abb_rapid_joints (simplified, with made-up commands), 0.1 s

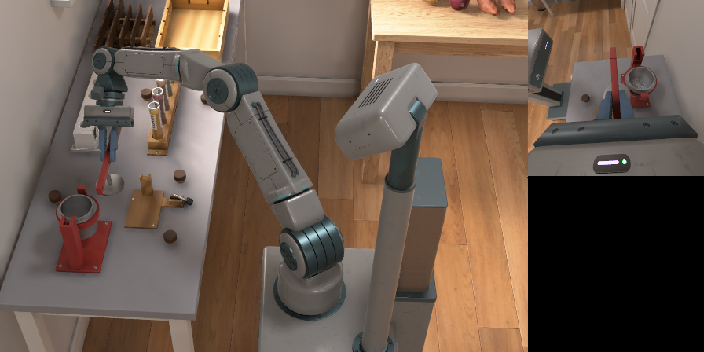R joints 58 49 32 65 15 94 59, 544 -261 228, 1 71 -71, 100 -2 0, 12. Torso joints 485. Base. Camera 109 1110 1598, 3 -69 -72, -100 -4 -1
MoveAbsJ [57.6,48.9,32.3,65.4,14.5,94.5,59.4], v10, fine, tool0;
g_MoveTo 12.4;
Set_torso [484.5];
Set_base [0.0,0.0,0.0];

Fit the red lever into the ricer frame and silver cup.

MoveAbsJ [51.9,50.3,32.4,59.0,15.9,95.8,64.7], v400, fine, tool0;
g_MoveTo 0.0;
Set_base [-0.3,0.0,0.0];
